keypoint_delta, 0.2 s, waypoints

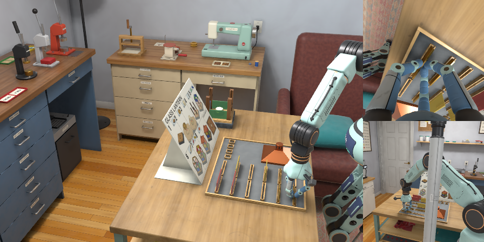R 405 894 1095, 0 100 0, -97 0 25, 3, tips 0 -10 147, 5 6 146, -8 7 146. Base. Camera 1780, 0 48 88, 100 0 0

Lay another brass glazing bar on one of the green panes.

R501496501495499500504499498t500515492i486488489m513490490 B500500500
